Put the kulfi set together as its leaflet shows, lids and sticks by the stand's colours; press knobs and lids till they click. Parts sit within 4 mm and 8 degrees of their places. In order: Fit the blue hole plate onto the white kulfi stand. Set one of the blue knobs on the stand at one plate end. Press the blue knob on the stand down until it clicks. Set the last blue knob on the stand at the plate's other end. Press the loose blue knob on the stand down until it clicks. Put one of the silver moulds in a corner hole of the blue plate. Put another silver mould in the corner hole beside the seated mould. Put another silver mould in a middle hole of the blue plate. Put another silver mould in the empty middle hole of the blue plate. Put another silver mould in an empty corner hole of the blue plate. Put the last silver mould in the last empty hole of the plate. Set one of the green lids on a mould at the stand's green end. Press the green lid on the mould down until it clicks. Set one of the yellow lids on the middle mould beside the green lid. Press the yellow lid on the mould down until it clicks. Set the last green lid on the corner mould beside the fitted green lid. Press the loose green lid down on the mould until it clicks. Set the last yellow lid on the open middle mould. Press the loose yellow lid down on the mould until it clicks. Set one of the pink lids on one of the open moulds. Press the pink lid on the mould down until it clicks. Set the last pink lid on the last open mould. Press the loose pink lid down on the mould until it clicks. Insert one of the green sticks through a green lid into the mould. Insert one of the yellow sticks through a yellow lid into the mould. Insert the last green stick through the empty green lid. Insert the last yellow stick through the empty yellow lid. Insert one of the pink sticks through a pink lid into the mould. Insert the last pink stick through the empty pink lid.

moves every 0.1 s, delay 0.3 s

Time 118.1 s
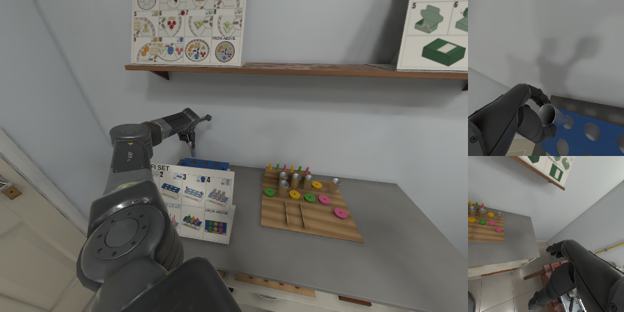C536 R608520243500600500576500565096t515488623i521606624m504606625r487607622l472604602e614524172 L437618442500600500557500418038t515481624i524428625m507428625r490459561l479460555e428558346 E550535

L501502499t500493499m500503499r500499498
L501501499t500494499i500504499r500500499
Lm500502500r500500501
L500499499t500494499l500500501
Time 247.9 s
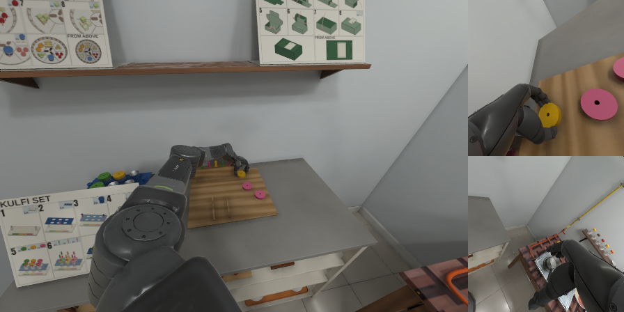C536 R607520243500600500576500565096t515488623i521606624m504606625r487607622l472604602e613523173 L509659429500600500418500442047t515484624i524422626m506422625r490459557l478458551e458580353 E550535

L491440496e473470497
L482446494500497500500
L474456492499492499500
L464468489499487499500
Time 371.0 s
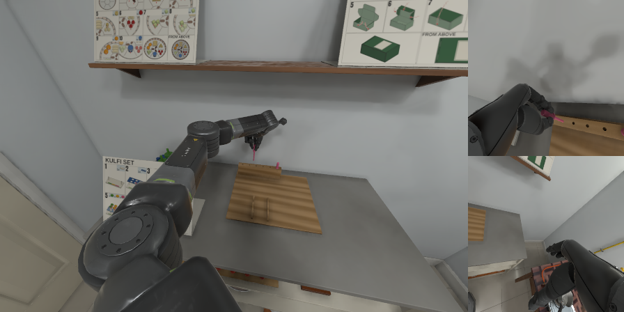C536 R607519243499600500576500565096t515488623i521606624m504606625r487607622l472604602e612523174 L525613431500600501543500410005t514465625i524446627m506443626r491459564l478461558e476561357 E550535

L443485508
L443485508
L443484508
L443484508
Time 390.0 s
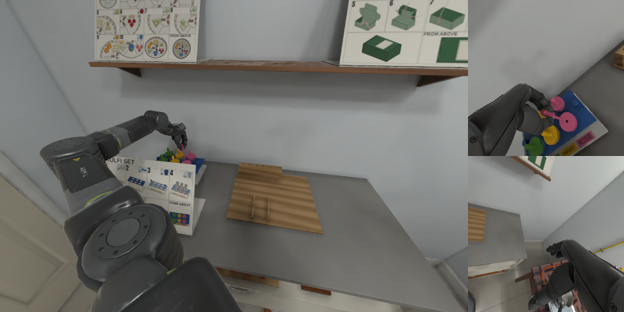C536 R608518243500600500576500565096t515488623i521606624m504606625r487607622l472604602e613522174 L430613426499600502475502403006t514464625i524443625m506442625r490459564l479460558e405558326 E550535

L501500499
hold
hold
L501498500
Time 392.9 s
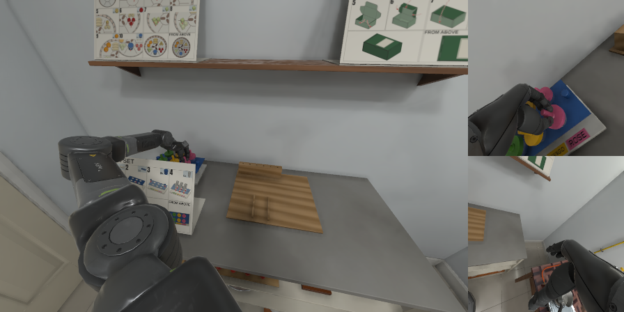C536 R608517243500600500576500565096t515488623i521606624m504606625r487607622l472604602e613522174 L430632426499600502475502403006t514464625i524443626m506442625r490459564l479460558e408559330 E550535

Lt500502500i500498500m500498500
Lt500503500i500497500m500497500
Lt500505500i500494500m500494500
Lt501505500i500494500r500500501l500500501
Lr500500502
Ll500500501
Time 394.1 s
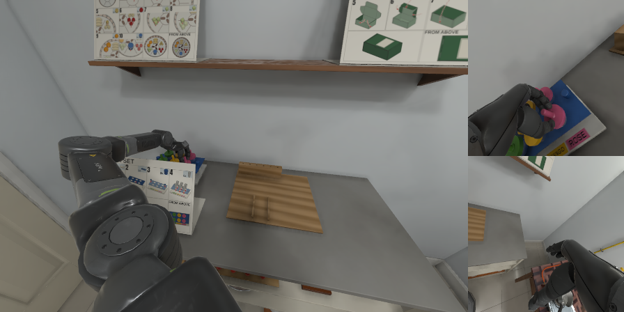C536 R607517243500600500576500565096t515488623i521606624m504606625r487607622l472604602e613522174 L430632426499600502475502403021t515471625i524435626m506435625r490459566l478461559e408559330 E550535

L501446499
L501445499
Re501499501 L501452499e499502498
L502462500
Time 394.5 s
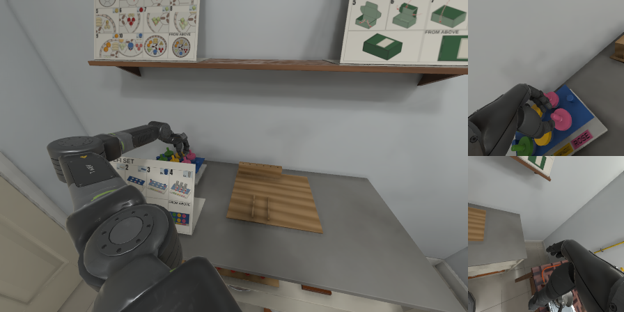C536 R608517243500600500576500565096t515488623i521606624m504606625r487607622l472604602e613522174 L430617426499600502475502403022t515471625i524435626m506435625r490459566l478461559e405558327 E550535

L502473500
L501487500
hold
hold
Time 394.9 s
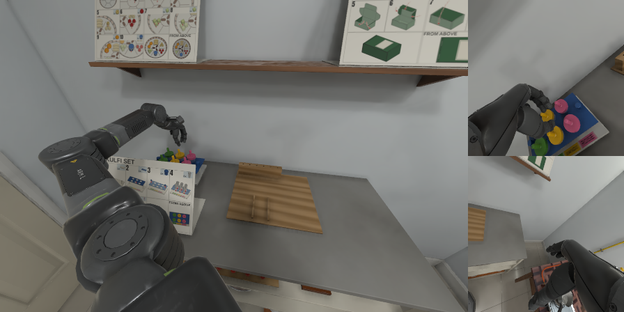C536 R607518243500600500576500565096t515488623i521606624m504606625r487607622l472604602e613522174 L430603426499600502475502403022t515471625i524435626m506435625r490459566l478461559e405559326 E550535

hold
hold
hold
hold
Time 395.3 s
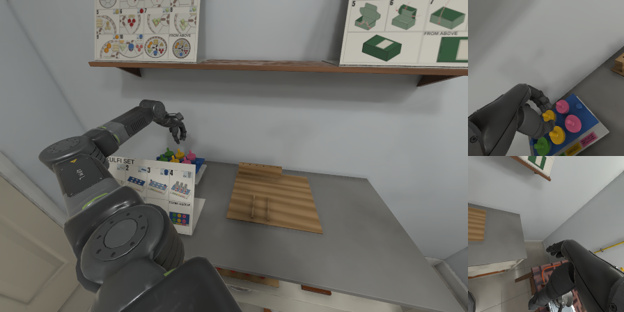C536 R608518243500600500576500565096t515488623i521606624m504606625r487607622l472604602e613522174 L430601426499600502475502403022t515471625i524435626m506435625r490459566l478461559e405559326 E550535

hold
hold
hold
hold
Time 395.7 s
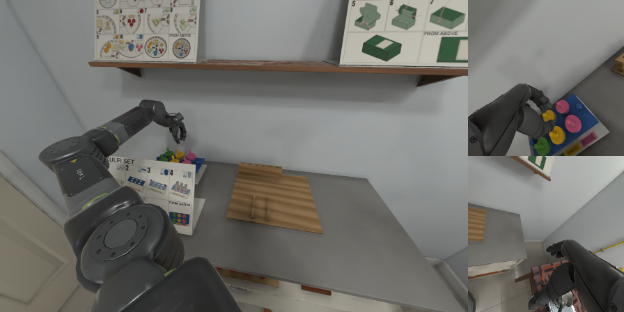C536 R608518243500600500576500565096t515488623i521606624m504606625r487607622l472604602e613522174 L430601426499600502475502403022t515471625i524435626m506435625r490459566l478461559e405559326 E550535

hold
hold
hold
hold
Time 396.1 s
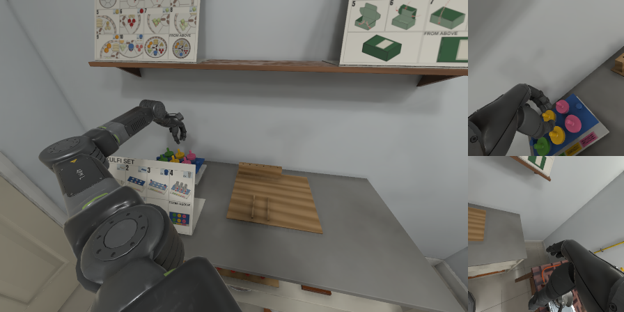C536 R608518243500600500576500565096t515488623i521606624m504606625r487607622l472604602e613522174 L430601426499600502475502403022t515471625i524435626m506435625r490459566l478461559e405559326 E550535

done
